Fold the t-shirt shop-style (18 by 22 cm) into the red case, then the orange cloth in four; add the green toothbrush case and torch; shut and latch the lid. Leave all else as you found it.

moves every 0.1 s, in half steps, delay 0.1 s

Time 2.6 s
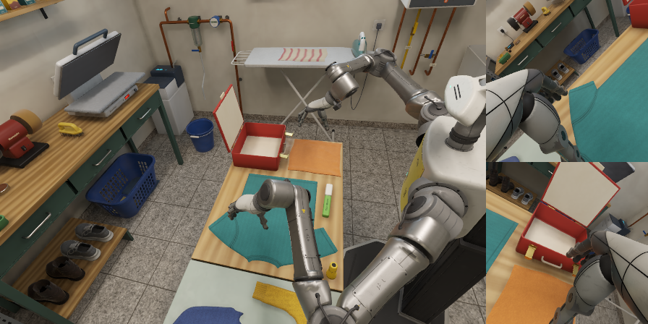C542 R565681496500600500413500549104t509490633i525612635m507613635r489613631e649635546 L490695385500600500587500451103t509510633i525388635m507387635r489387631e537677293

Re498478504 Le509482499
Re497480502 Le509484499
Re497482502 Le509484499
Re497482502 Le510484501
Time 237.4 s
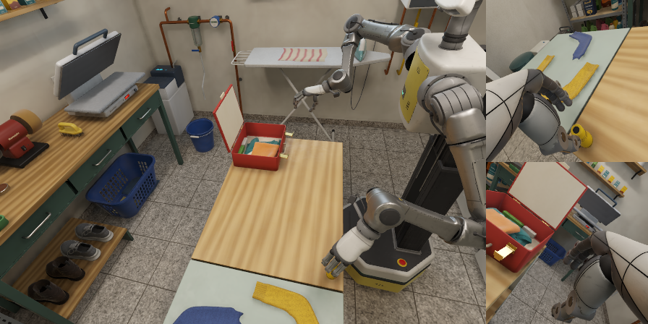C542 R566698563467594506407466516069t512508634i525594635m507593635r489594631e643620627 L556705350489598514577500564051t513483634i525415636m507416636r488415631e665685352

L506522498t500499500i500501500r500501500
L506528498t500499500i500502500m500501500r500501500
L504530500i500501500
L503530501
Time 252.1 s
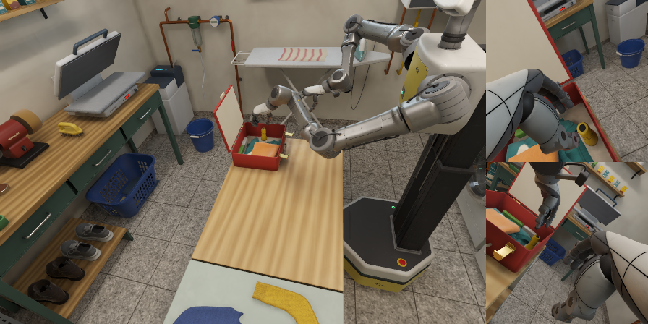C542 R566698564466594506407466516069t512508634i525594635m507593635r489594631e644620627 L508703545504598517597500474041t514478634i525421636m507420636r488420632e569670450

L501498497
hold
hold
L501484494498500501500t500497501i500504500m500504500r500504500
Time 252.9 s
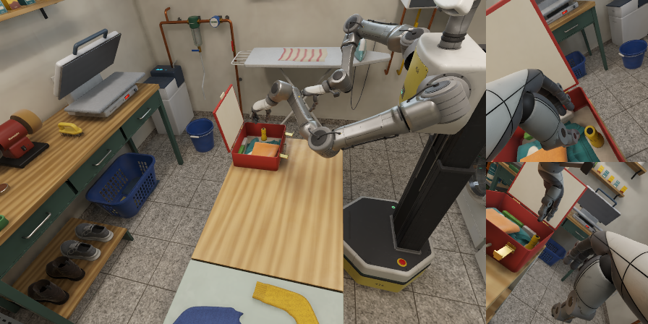C542 R566698564466594506407466516069t512508634i525594635m507593635r489594631e644620627 L508696543502599515597502474031t515473634i525426636m507426636r488425632e567668449

L493432481496500505500t500499500i500501500m500501500
L493434481496500505500e478464495
L492436479494500506500i500498500
L486434478494500506500i500499500
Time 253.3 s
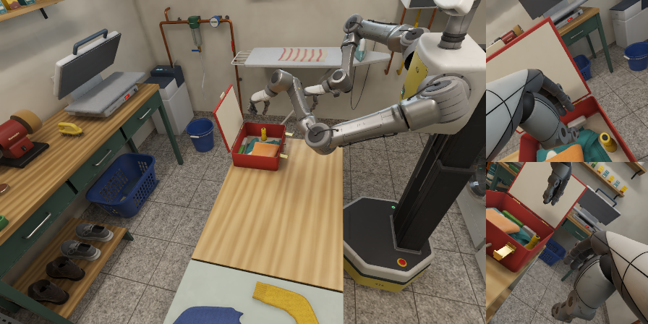C542 R566698564466594506407466516069t512508634i525594635m507593635r489594631e644620627 L505682539498599512597505474027t515471634i525428636m507427635r488426632e563662448

L484434479496500505500
L482434478498500504500
L477436479498500504500
L476436480497500507500
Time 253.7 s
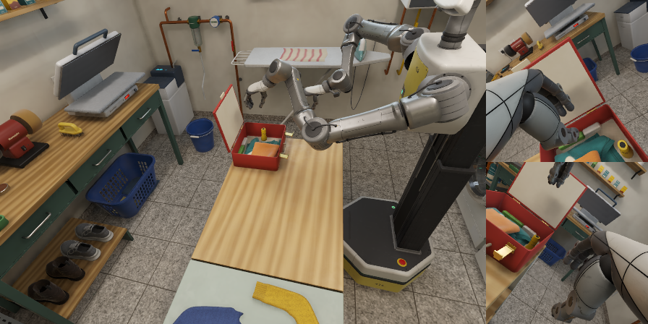C542 R566698564466594506407466516069t512508634i525594635m507593635r489594631e644620627 L501668535494599510596508474028t515472634i525427635m507427635r488426632e559655447

L474438481497498507500
L469440481496498505500
L468442483496500505500
L466444484497500507500e485454502
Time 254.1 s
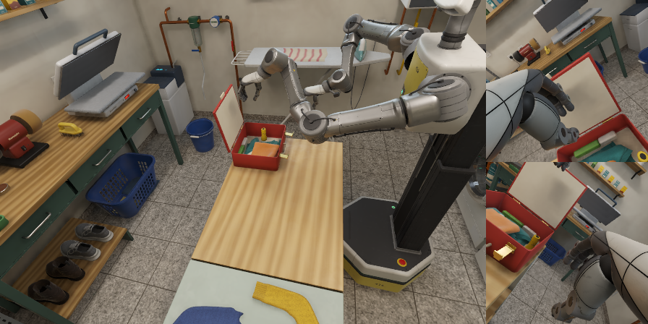C542 R566698564466594506407466516069t512508634i525594635m507593635r489594631e644620627 L496657532491599507596511475028t515472634i525427635m507427635r488426632e556647447

L463446486499500506500e486452504
L456444490499500506500
L451446493500500507500
L447456495500500507500
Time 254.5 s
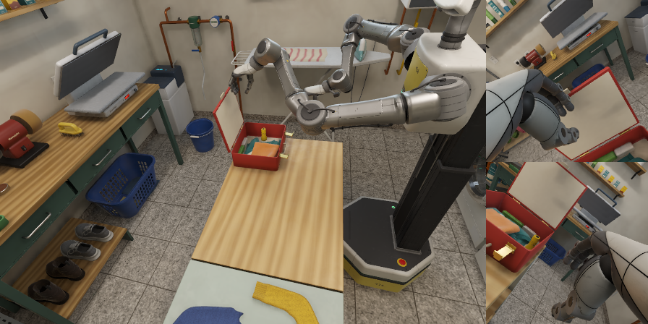C542 R566698564466594506407466516069t512508634i525594635m507593635r489594631e644620627 L485644530487599505596514474028t515472634i525427635m507427635r488426632e553637448

L443468500499498506500
L438484506
L432496512500500504500
L433508514
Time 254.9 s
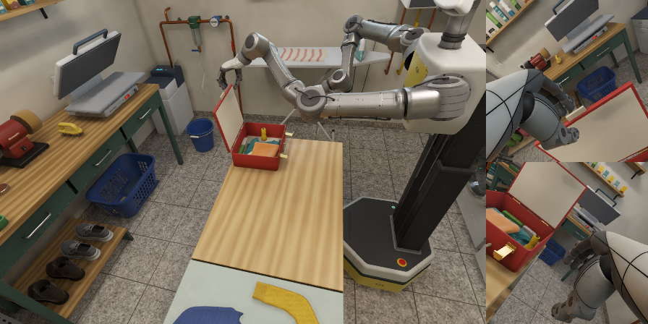C542 R566698564466594506407466516069t512508634i525594635m507593635r489594631e644620627 L474639530485599504596516475028t515472634i525427635m507427635r488426632e553627454

L441516511
L465528505
L492540498
L507546493
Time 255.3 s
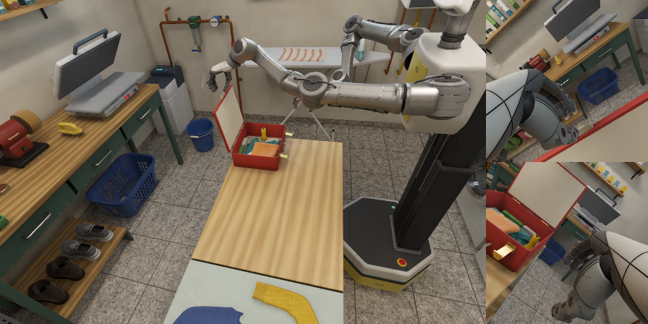C542 R566698564466594506407466516069t512508634i525594635m507593635r489594631e644620627 L462644533484599504595516475028t515472634i525427635m507427635r488426632e556620464

L512542493
L511524495
hold
hold
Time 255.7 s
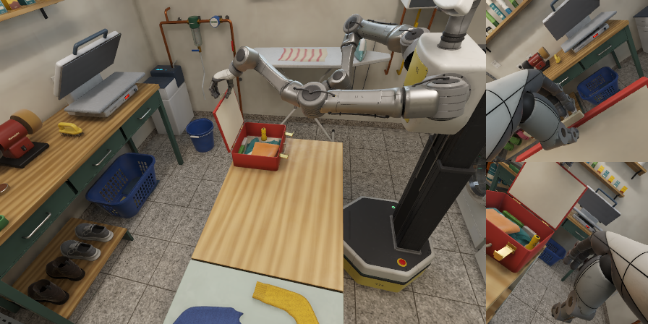C542 R566698563467594506407466516069t512508634i525594635m507593635r489594631e644620627 L463651533483598504595518475028t515472634i525427635m507427635r488426632e556627461

hold
hold
hold
L503500493
hold
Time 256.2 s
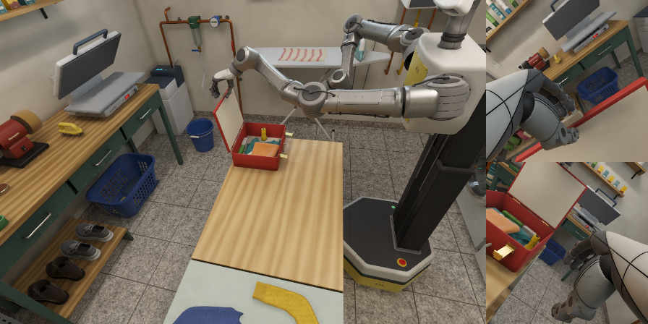C542 R566698564467594506407466516069t512508634i525594635m507593635r489594631e644620627 L463651533483598504595517475028t515472634i525427635m507427635r488426632e556627461

hold
hold
L504498495t501497500i500504500m500504500r500504500
L504500495t500498500i500501500m500501500r500505500
L504502495t500495499i500503499m500501499
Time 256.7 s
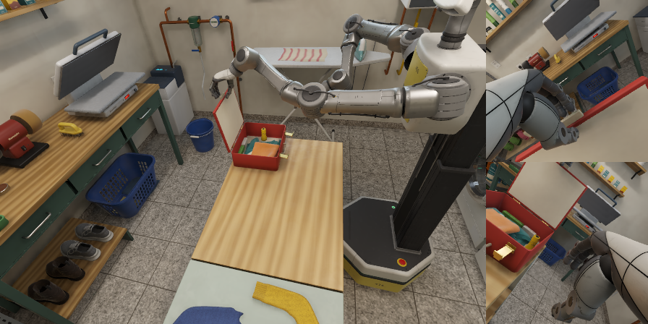C542 R566698564466594506407466516069t512508634i525594635m507593635r489594631e644620627 L463651533483598504595517475025t515470634i525429636m507429635r488428632e556628461

L505502497t500498500i500503500m500502500
L505502497t500499500i500501500m500501500r500501500
L507500496t500498500i500501500m500501500
L511498495501500502500t500499500m500501500
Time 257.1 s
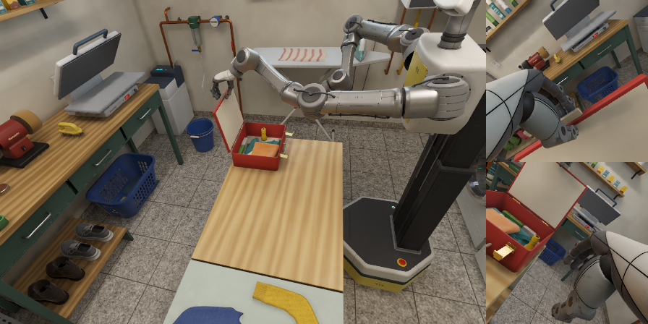C542 R566698564467594506407466516069t512508634i525594635m507593635r489594631e644620627 L463652533483598504595517475021t516468634i525431635m507430635r488431631e556628460

L519496493500500504500t500498500i500502500
L528496487502500506500t500501500i500501500e491522468
L535496488503500508500t500498500
L540494484504500510500t500501500
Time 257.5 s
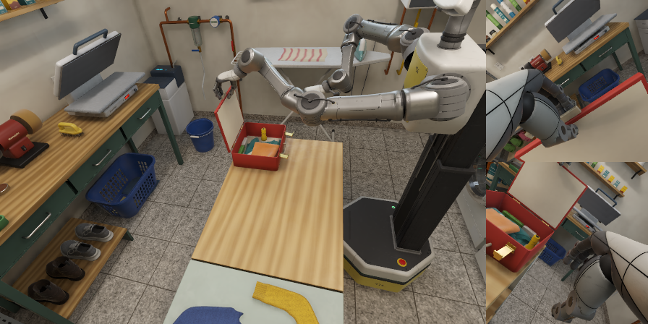C542 R566698564467594506407466516069t512508634i525594635m507593635r489594631e644620627 L467652531479598505594521475018t516467634i525432635m507431635r488431632e554632455

L545496486504500510500
L548498486502500511500
L551500484503500512500
L553504483503500512500
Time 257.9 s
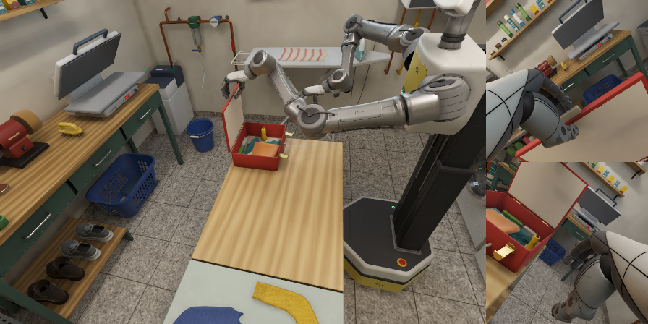C542 R566698564466594506407466516069t512508634i525594635m507593635r489594631e644620627 L476651529471595507592530476019t516467634i525432635m507431635r488431632e554641446

L555506482503500512500
L556508484503500512500
L556512484503500512500e509536469
L553514483503500512500
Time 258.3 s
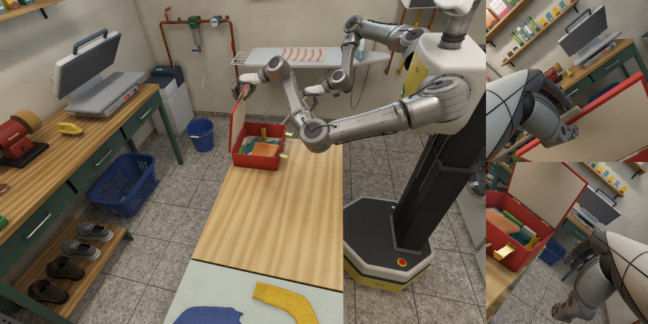C542 R566698564467594506407466516069t512508634i525594635m507593635r489594631e644620627 L487652526461592510589540477019t516467634i525432635m507431635r488431632e555651438

L551516484503500512500
L553518486503500512500
L551522484503500512500
L551524484504500514500
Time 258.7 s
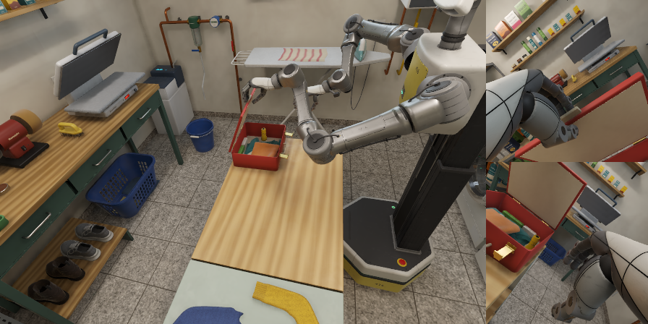C542 R566698564467594506407466516069t512508634i525594635m507593635r489594631e644620627 L498656523453587512584549478019t516467634i525432635m507431635r488431632e558659432

L549526483504500514500
L547528485503500512500e520534476
L545530486503500512500e520532476
L545532486502500515500e522534479
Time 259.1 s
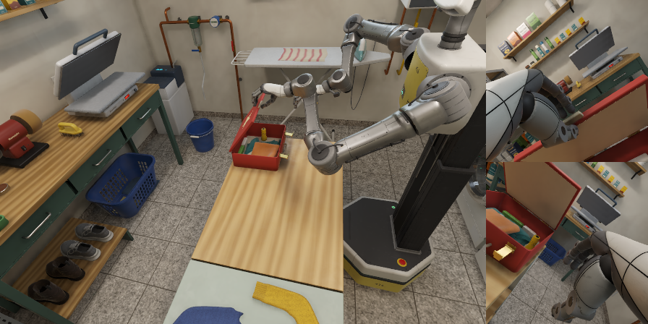C542 R566698564466594506407466516069t512508634i525594635m507593635r489594631e644620627 L507661521444581515579558479019t516467634i525432635m507431635r488431632e563667427

L544536487502500515500e525538480
L542538488504500514500e525536480
L540538489503500512500
L537538488503500512500
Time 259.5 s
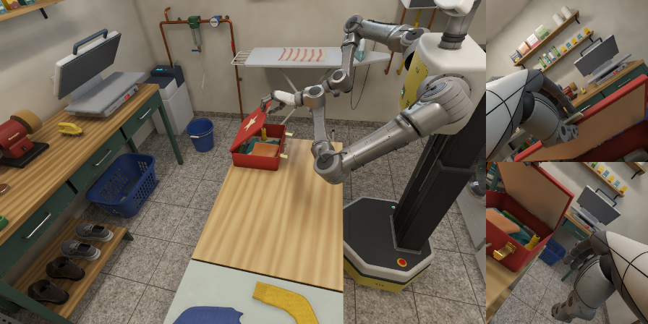C542 R566698564467594506407466516069t512508634i525594635m507593635r489594631e644620627 L516669518435574517572567481019t516468634i525432635m507431635r488431632e568675422

L533538489503500512500
L527536490505500511500
L521530492504500510500
L513516494t500499500
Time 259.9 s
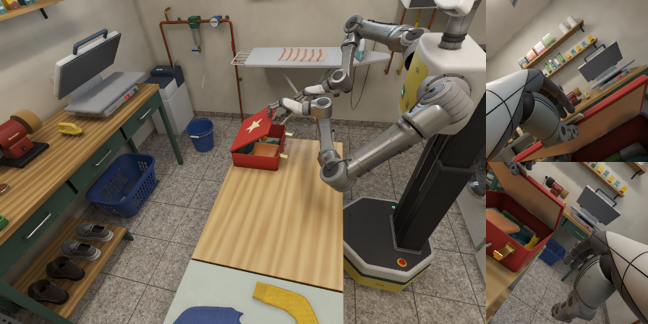C542 R566698564467594506407466516069t512508634i525594635m507593635r489594631e644620627 L522676517429568519566573483019t516468634i525432635m507431635r488431632e573682418

hold
hold
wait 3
L500498500
hold
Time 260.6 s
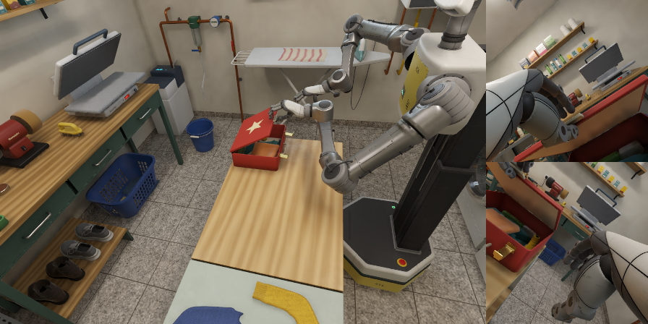C542 R566698564467594506407466516069t512508634i525594635m507593635r489594631e644620627 L523678517428567519565574483019t516468634i525432635m507431635r488431632e575684417

Lt500498500
L501498497
hold
L505502497501500502500
L511510495500500504500
L517522494502500506500e508506490
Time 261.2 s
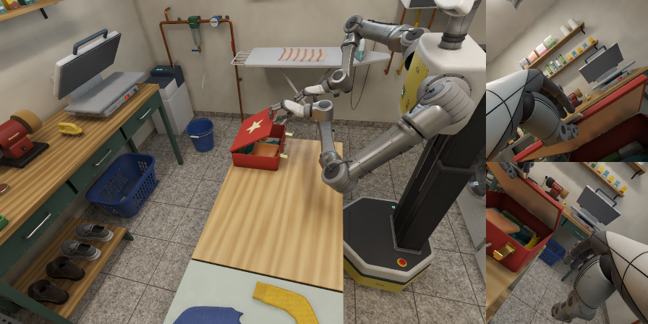C542 R566698564467594506407466516069t512508634i525594635m507593635r489594631e644620627 L523678517428567519565574483018t516467634i525432635m507431635r488431632e575684417

L521532492504500510500
L522538491503500512500t500501500
L523544492503500512500
L521546492503500512500
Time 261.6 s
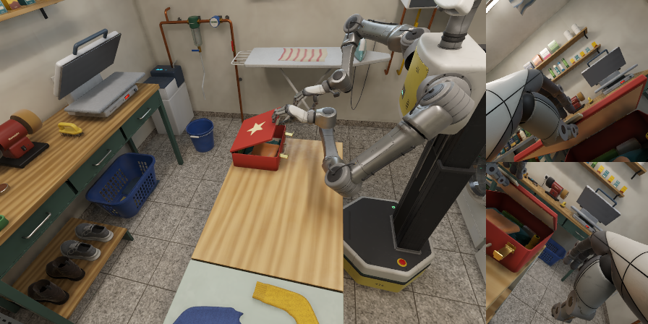C542 R566698564466594506407466516069t512508634i525594635m507593635r489594631e644620627 L527684516424562520560579484018t516467634i525432635m507431635r488431632e578687415

L519548493503500512500e517514489
L517546494505500511500t500499500
L515544493505502511500
L513542494503502512500
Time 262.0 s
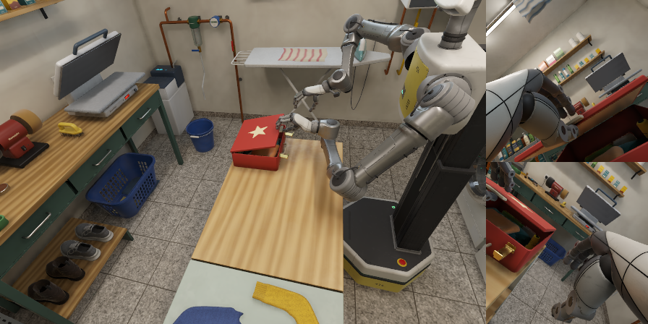C542 R566698564467594506407466516069t512508634i525594635m507593635r489594631e644620627 L531694515419554521552584486019t516468634i525432635m507431635r488431632e583690413

L510542494502500511500
L508538497504500510500
L506532498503500508500e504506507
L505528497502500506500e502502506
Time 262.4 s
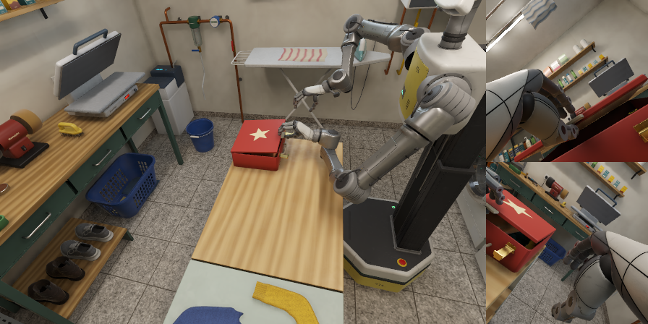C542 R566698564467594506407466516069t512508634i525594635m507593635r489594631e644620627 L533702514414547523545589488019t516467634i525432635m507431635r488431632e586693412

L504524495502500506500
L502522496503500505500
L502520499502500503500
L500516500t499507501
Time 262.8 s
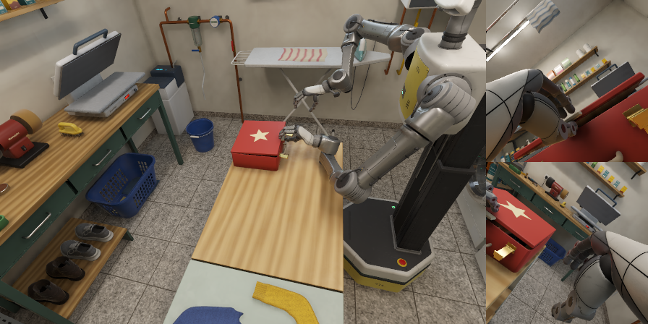C542 R567698563466594506407466516069t512508634i525594635m507593635r489594631e644620627 L533707514412542523540591489012t517461633i525432635m507431635r488431632e587694413

L500514500498500501500t498511502
Lt497514503
L496516498
L496502500500500500500
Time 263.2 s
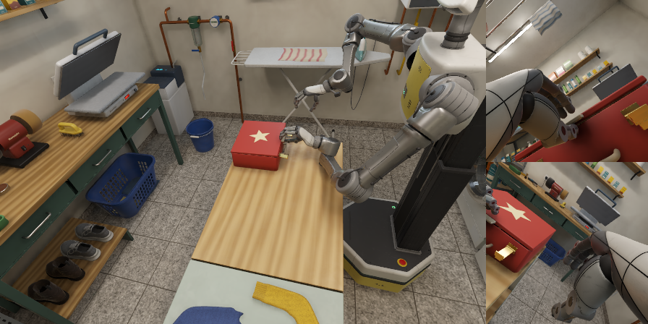C542 R567697563466594506407466516069t512508634i525594635m507593635r489594631e643620627 L534708514411540524539592490020t515469634i525432635m507431635r488431632e588694414

L497502499t500498500
Lt501496499
L496504500499500498500
hold
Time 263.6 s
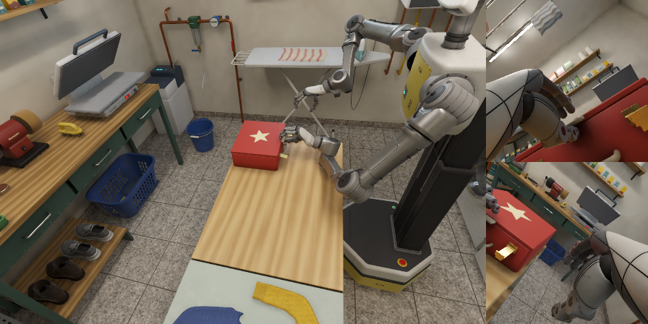C542 R567697563466594506407466516069t512508634i525594635m507593635r489594631e643621627 L534708514411539524538592491022t515470635i525432635m507431635r488431632e588694414

L498494501500500500500t500498500
L500486500t500498500
L502480499
L505498497t501497500
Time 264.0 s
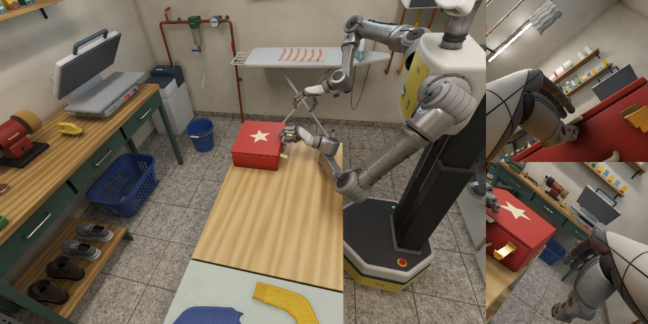C542 R566698564467594506407466516069t512508634i525594635m507593635r489594631e643621627 L533707515412540524539592490021t515469634i525432635m507431635r488431632e587695414

Lt501495499
hold
Lt500499500i500499500m500499500r500499500
L502498499496500490500t499504500i500495500m500496500r500495500
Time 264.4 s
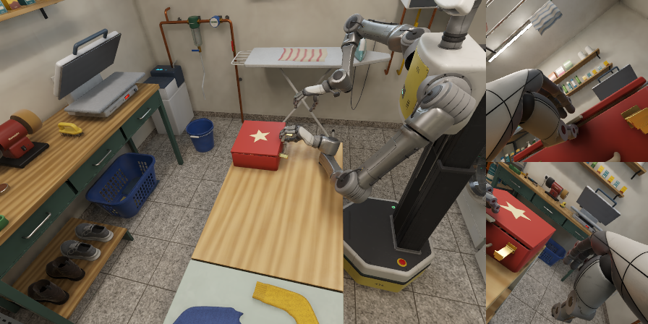C542 R567697564466594506407466516069t512508634i525594635m507593635r489594631e644620627 L534707515412540524539592490018t516466634i525432635m507431635r488431632e588695414

L505498497492500479500t499509500i500492500m500492500r500492500
L508496495491500475500t498513499i500490500m500490500r500490500
L513496494493500474500t498516499i500489500m500489500r500489500
L513494494494500471500t498512500i500489500m500489500r500489500e501502494
